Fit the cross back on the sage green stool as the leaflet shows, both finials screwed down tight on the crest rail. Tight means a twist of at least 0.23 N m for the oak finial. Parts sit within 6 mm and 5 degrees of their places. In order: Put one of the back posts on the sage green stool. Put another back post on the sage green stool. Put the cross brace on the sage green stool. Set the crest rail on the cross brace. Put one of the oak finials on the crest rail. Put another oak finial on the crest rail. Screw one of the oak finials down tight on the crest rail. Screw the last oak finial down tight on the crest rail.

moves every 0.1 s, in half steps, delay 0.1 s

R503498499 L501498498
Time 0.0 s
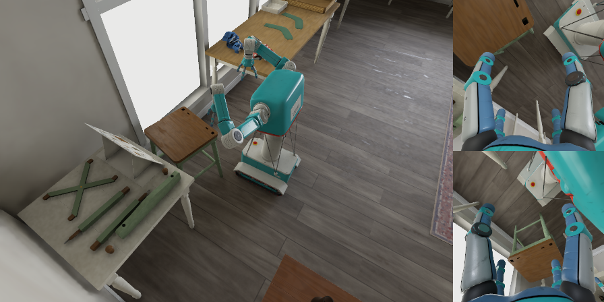C552 R536767626500600499449499414126t500427623i572500623m500572623r428500623e550747688 L487785534501600499550500586126t500573623i573500623m500427623r427500623e509765474

R503494499 L501494498
R503484499e503488499 L503484499e503488499
R503472499e505476498 L503472499e503476499
R503464497e508466497 L503464499e503466497
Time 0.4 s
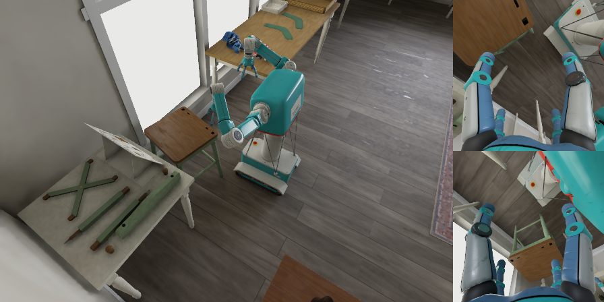C552 R536764625500600499449499414126t500427623i572500623m500572623r428500623e551745688 L488782533501600499550500586126t500573623i573500623m500427623r427500623e509763474

R501456498e511460496 L503456499501500503500e503460499
R501448498501500503500e511454494 L503448499e499458502
R503448499e511454496 L503446499e499454502
R503450499500500500500e510456498 L502450501e504450502
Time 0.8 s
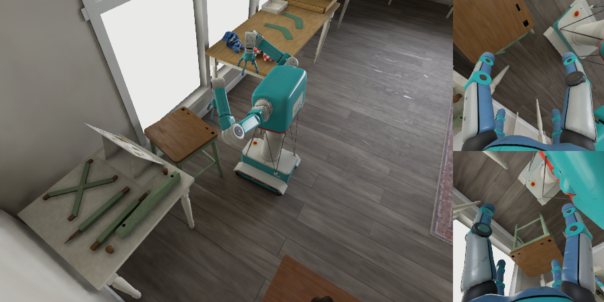C552 R536753625498600500449499414126t500427623i572500623m500572623r428500623e553735686 L488772533500600500550500586126t500573623i573500623m500427623r427500623e509753474

R502456501e509460500 L500458500e504454500
R502460501e507462499 L501460498e505456498
R501458498e507460499 L501456498e505454498
R501452498e508454497 L502452501e504450500
